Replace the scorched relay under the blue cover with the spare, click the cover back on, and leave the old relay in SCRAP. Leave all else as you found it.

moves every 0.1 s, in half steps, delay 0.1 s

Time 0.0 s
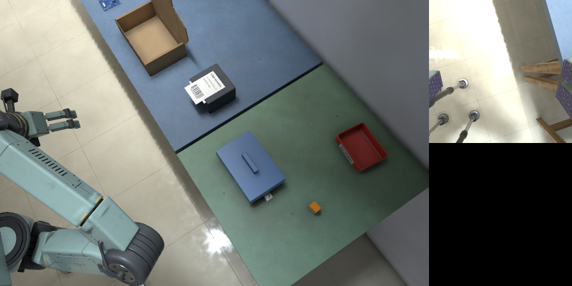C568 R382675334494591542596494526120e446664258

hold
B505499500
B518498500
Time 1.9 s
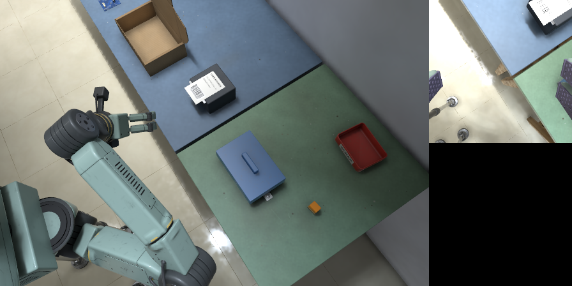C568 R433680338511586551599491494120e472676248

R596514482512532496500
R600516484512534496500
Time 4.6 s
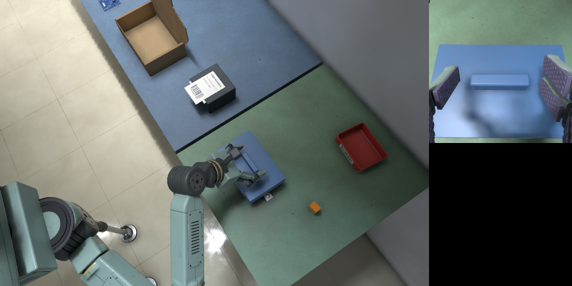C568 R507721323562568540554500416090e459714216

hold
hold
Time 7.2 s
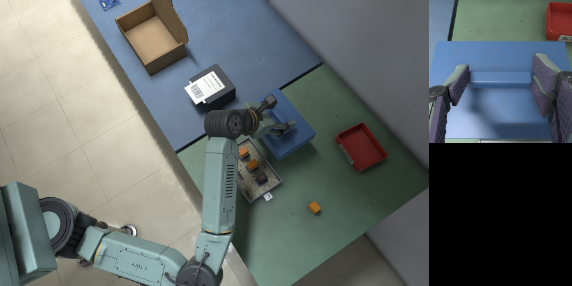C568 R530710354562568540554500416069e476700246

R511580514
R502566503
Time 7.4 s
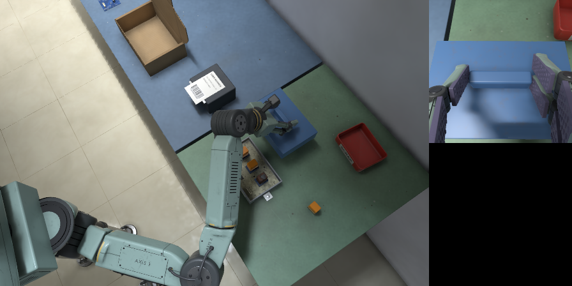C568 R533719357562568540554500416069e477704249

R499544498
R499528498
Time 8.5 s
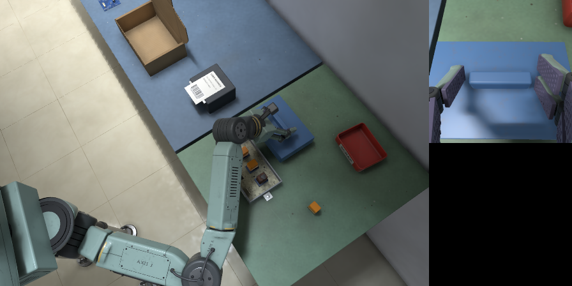C568 R533728357562568540554500416083e476710247

hold
hold
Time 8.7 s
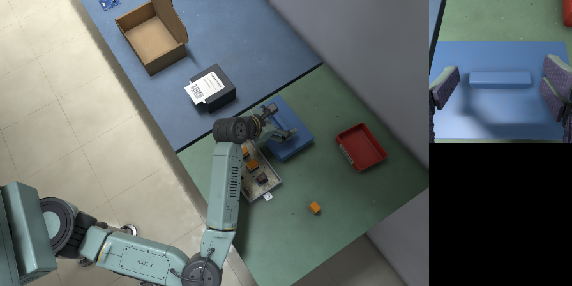C568 R533728357562568540554500416090e476710247

hold
R500486500
R499472498500500500460
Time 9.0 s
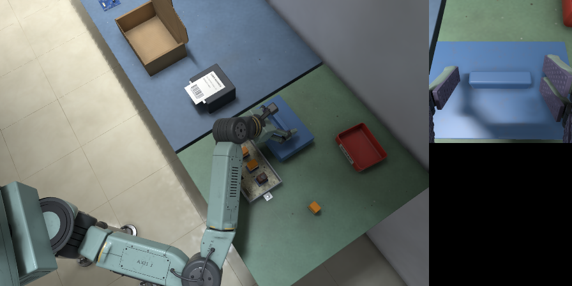C568 R533728357562568540554500416090e476710247

R496458491502500499460
R492454476502500499460
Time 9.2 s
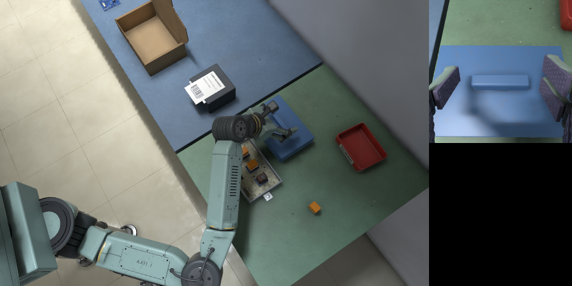C568 R532724357562567540554501416088e476708248

R482468449500500497460
R473486426500500497460
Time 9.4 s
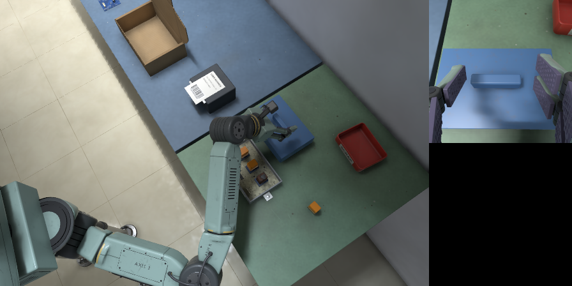C568 R531719353563567540554501416073e476706246

R467500412502502499468
R467504412502500499500
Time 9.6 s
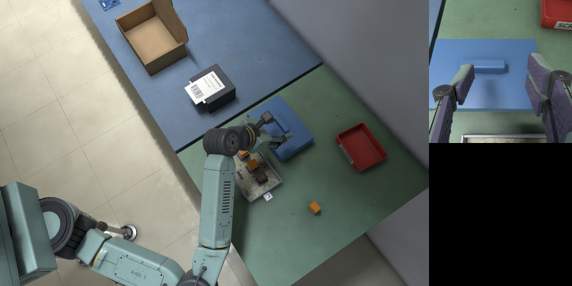C568 R528718344564566540554500416055e473707238

R466504411500500497500
R466506411500500497500
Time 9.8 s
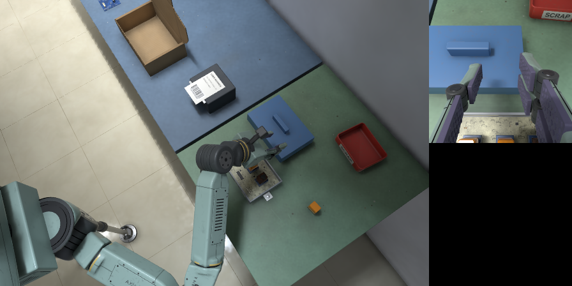C568 R524718334564565541554500416037e468709229

R467506415502500499500
R471508424502500499500
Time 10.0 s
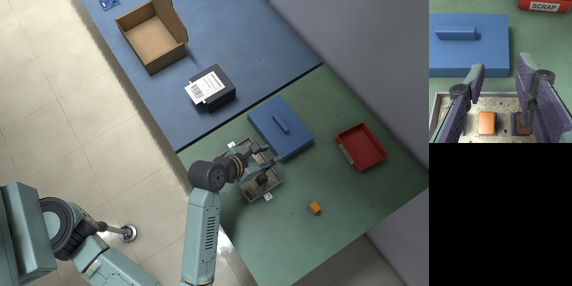C568 R520719324565564541553500415036e462712220

R481512447
R488518467
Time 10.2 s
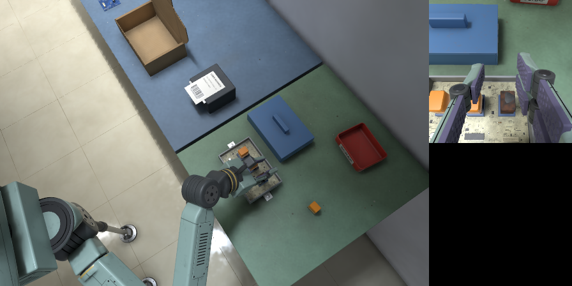C568 R517720317566563542553500415036e455715212

R495514486
hold
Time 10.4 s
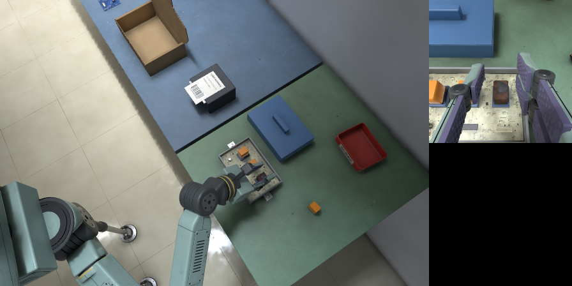C568 R516722314566563542553500415036e452718209

R500500500
hold
R500502500
R500516500
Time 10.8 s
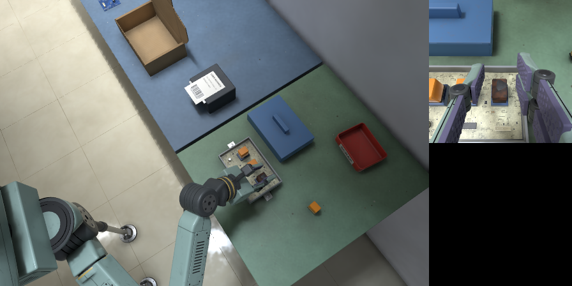C568 R516722314566563541553500416036e451718209

R498530501
R500540503
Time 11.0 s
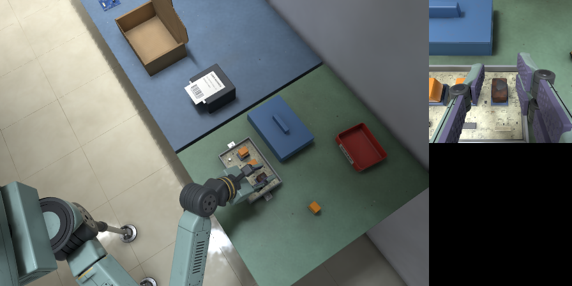C568 R516723314565563541553500415036e451719209

R501544502
R500538500
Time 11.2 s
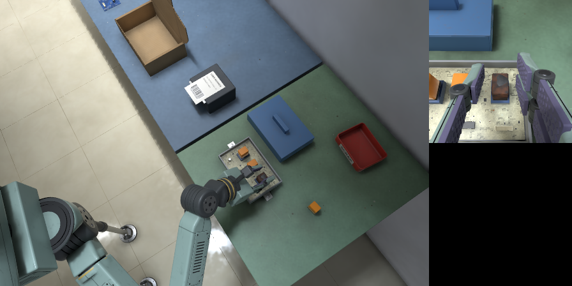C568 R516728314566563541553500416036e450722209

R499526498
hold
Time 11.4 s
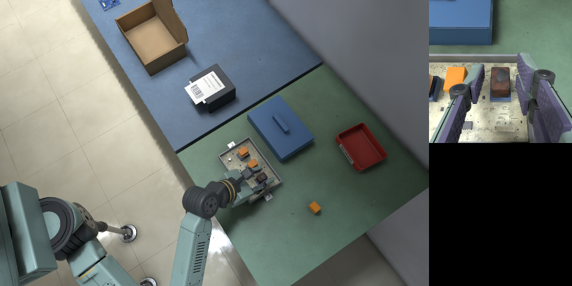C568 R516732314566563542553500416036e449725208

R500504500
hold
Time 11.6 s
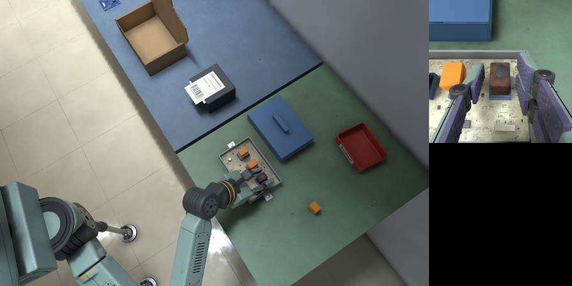C568 R516734314566563541553500415036e448726208

R500500500500500500476
hold
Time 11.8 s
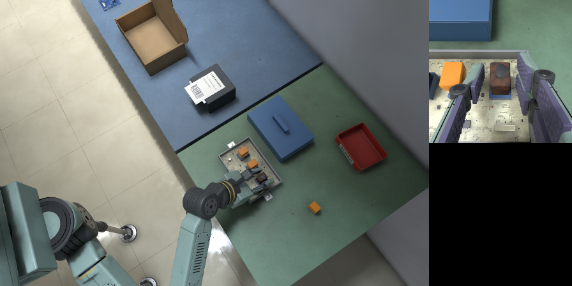C568 R516734314566563541553500415036e448726208

hold
hold
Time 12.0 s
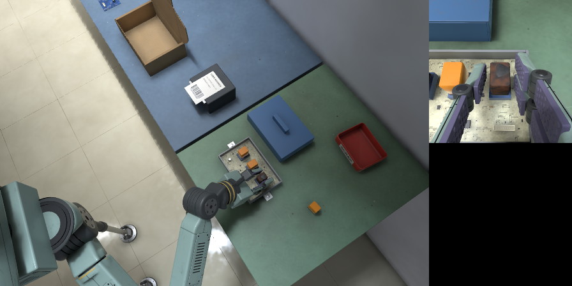C568 R516734314566563541553500415028e448726208

hold
hold
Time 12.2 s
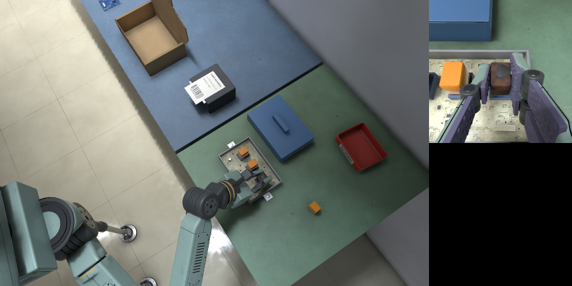C568 R516734314566563541553500416021e448726208

hold
R500500500500500500490
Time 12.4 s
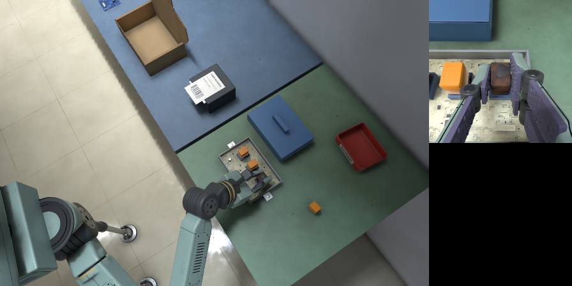C568 R516734314566563541553500416020e448726208

hold
hold
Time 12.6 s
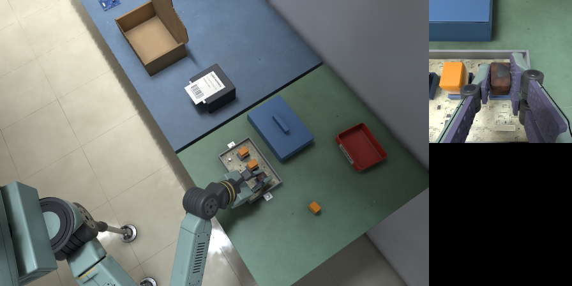C568 R516734314566563541553500416020e448726208

hold
hold
R500492500
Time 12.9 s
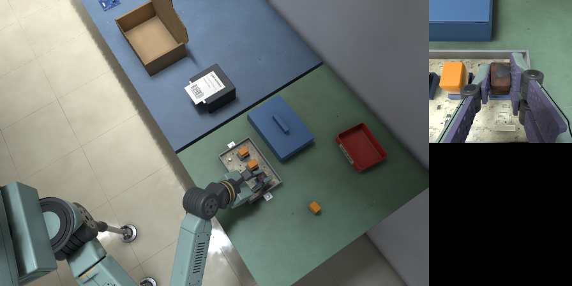C568 R516734314566563541553500416020e448726208

R500484500
R500472500
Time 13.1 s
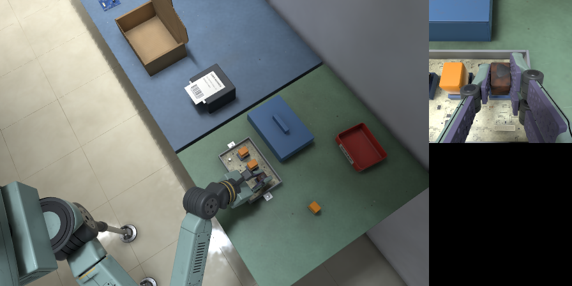C568 R516734314565564541553500415020e448726208

R500456500
R506440501503502498500
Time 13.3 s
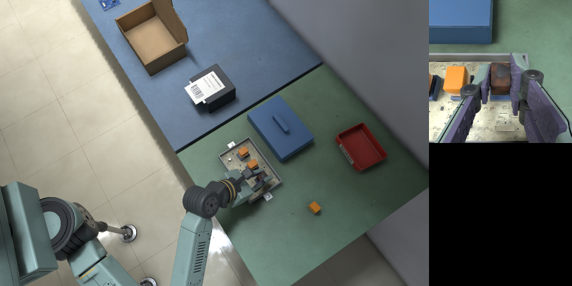C568 R516730314565563541554500416020e449724209

R516434505500506500500
R548444514500510500500
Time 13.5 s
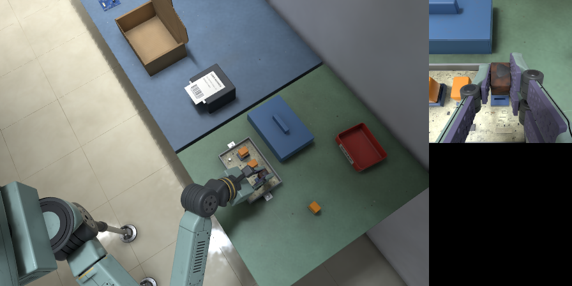C568 R517723314566563541552500415020e451721209

R581466525500512500500
R601486532500514500500
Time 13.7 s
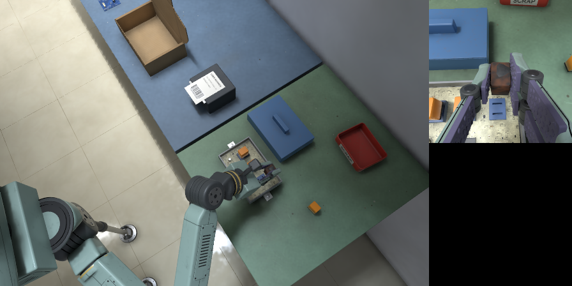C568 R523718316567563538549500413020e455715212

R602496534500516497500
R601502532500516497500
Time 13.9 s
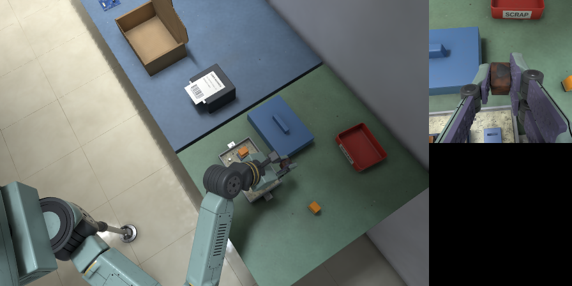C568 R535716320569564534544501410020e462712219

R601504532500514497500
R604504533500514497500
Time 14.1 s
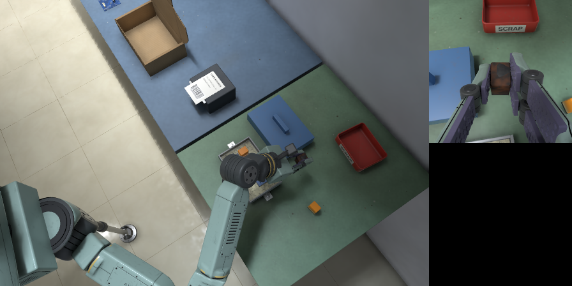C568 R546716324571563531539500408020e467710226

R603502531499516498500
R604504533500516500500
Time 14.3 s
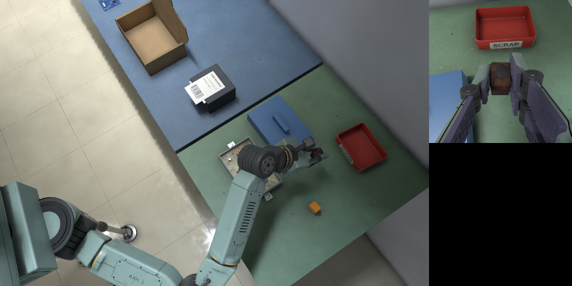C568 R558717327573563527534500406020e471708234

R601504532500516497500
R600504531500514497500
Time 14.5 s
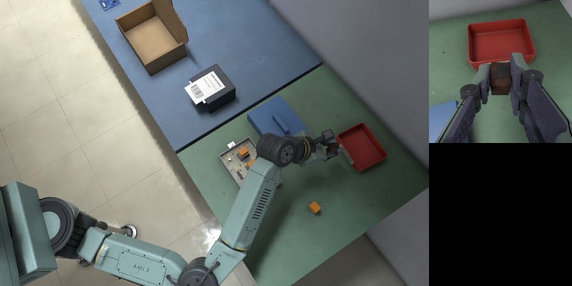C568 R569717331574564522529501404020e475706244

R601506532500514497500
R598516532500516497500
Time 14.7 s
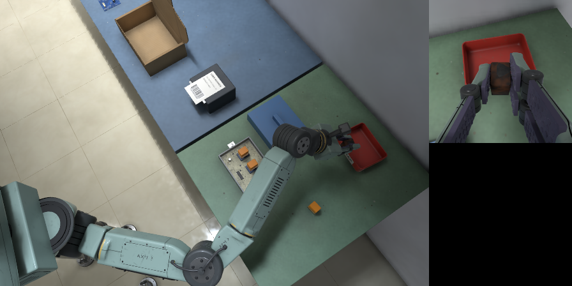C568 R580717335575564519524501403020e478704254

R587528527499514498500
R556534516498510497500
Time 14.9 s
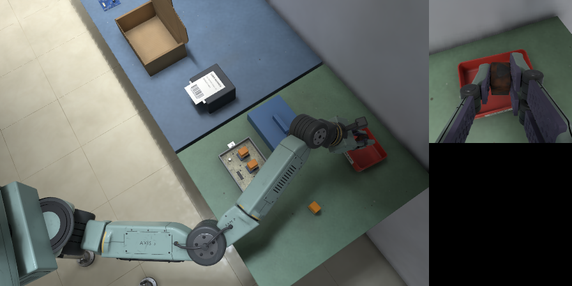C568 R590719338575564514518501402020e480702266

R528536507499508496500
R511526502
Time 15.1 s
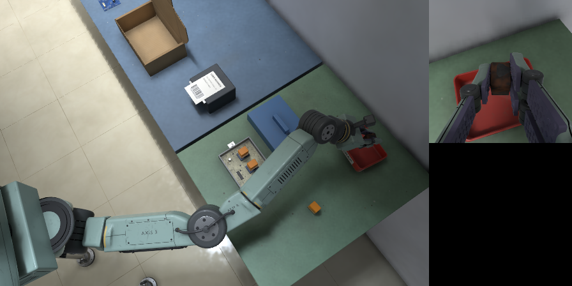C568 R595723340576563511515500401020e480701276

hold
hold
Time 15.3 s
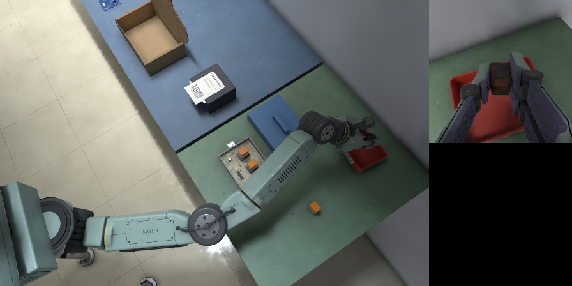C568 R596725340577563511513500401020e480702277

hold
R500520500
R500536500
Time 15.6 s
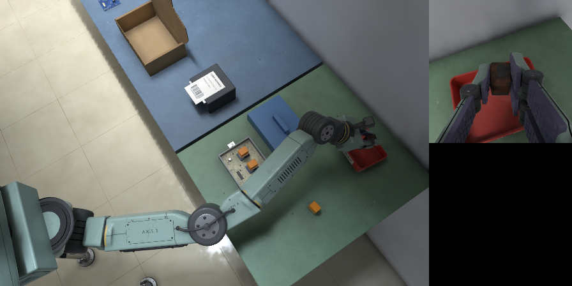C568 R596725340577563511514500401020e480703277

R500544500
R500544500
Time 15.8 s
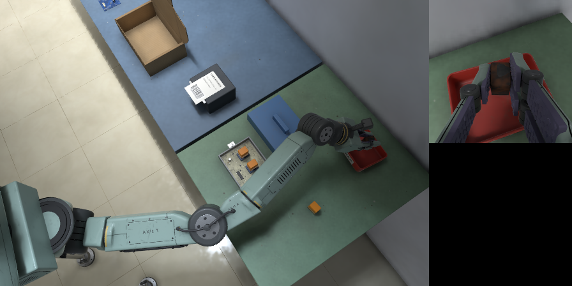C568 R596729340577563511513500401020e480704277

R500534500
R500524500
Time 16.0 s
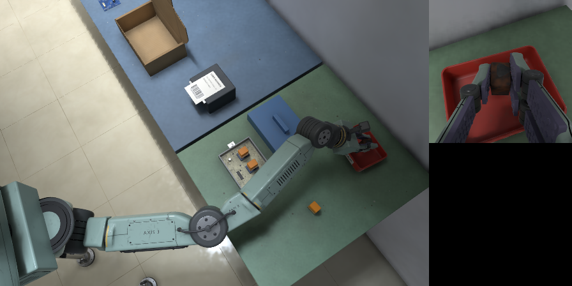C568 R596734340577563511514500401020e480707276

R500510500
hold
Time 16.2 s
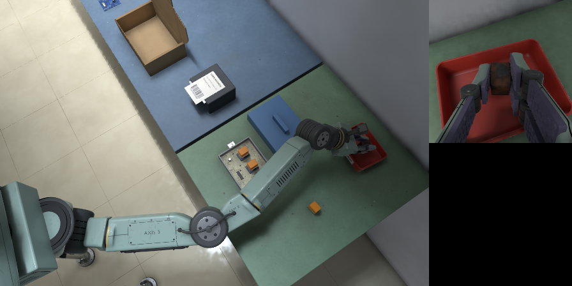C568 R596737340577563511514500401020e480708276

hold
R500502500500500503514
hold
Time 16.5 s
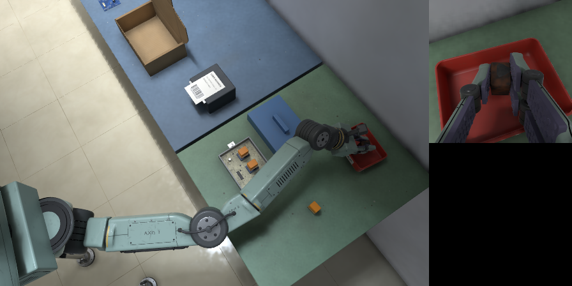C568 R596737340577563511514500401020e480709276

R500502500500500500500
hold
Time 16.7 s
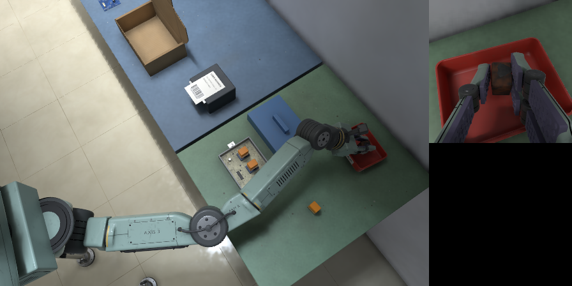C568 R596737340576564511514500401026e480708277

R500498500
hold
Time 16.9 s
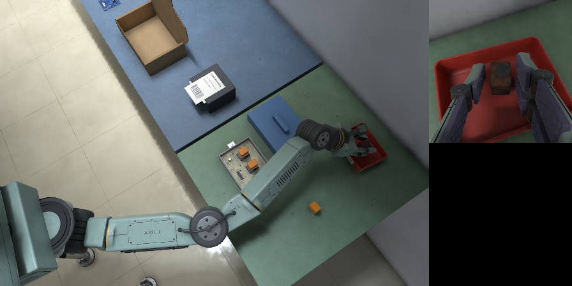C568 R596737340577563511514500401034e480708276

hold
hold
